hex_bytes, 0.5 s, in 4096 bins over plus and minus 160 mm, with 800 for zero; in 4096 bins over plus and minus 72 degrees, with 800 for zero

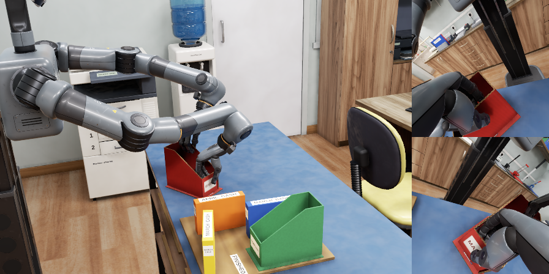R -28 705 1406, -1 100 2, -95 -2 32, 16, tips 18 31 124, 25 65 125, 6 62 124, -14 61 120. L -92 629 1522, -3 100 1, 75 1 67, 15, tips 17 -31 124, 25 -63 125, 6 -62 125, -14 -62 121. Base. Camera 765, -2 36 93, 100 6 0

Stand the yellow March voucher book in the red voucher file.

83280346780E80A954C457F67C780080182B80580083E8007FF84580888A83851280D7DF7479EA8028A98008077648008007507FF7F576F800800800800
